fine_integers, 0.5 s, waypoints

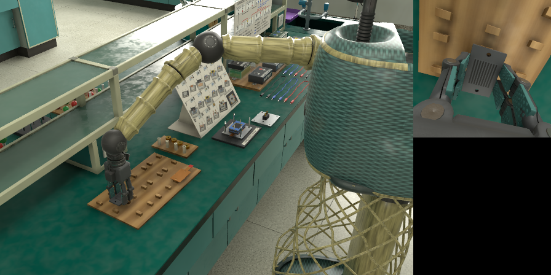R 823 264 897, 1 0 -100, -94 34 -1, 49. Base. Camera 233 1411 1934, 19 -82 -53, -97 -22 0
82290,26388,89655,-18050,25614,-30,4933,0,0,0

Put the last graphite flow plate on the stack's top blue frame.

77800,17925,95134,-18202,25610,31,4473,0,8,2
